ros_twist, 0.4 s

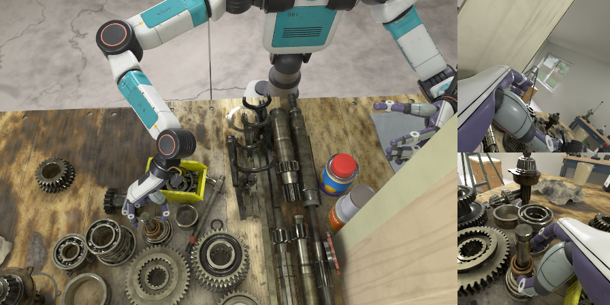R 594 -450 85, 52 7 -85, 14 -99 0, 56, tips 15 12 122, 24 83 123, 7 83 123, -8 30 75, -18 32 66. L 530 65 384, -10 -99 -10, -96 13 -25, 93, tips 15 10 122, 21 -103 119, 4 -105 123, -13 -106 119, -28 -102 98. Camera 879 -259 937, -48 2 -88, 5 100 0

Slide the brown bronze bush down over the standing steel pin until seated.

right_twist: {linear: {x: -0.093, y: -0.008, z: 0.141}, angular: {x: 0.00, y: 0.00, z: 0.01}}
right_gripper: {position: 0.057}
right_thumb: {thumb_x: 0.000, thumb_y: 0.000, thumb_z: 0.000}
right_index: {index_x: 0.000, index_y: 0.000, index_z: 0.000}
right_middle: {middle_x: 0.000, middle_y: 0.000, middle_z: 0.000}
right_ring: {ring_x: 0.000, ring_y: 0.002, ring_z: 0.006}
right_little: {little_x: 0.000, little_y: -0.001, little_z: 0.003}
left_twist: {linear: {x: 0.003, y: 0.004, z: 0.000}, angular: {x: 0.00, y: 0.00, z: 0.00}}
left_gripper: {position: 0.093}
left_thumb: {thumb_x: 0.000, thumb_y: 0.000, thumb_z: 0.000}
left_index: {index_x: 0.000, index_y: 0.000, index_z: 0.000}
left_middle: {middle_x: 0.000, middle_y: 0.000, middle_z: 0.000}
left_ring: {ring_x: 0.000, ring_y: 0.000, ring_z: 0.000}
left_little: {little_x: 0.000, little_y: 0.000, little_z: 0.000}
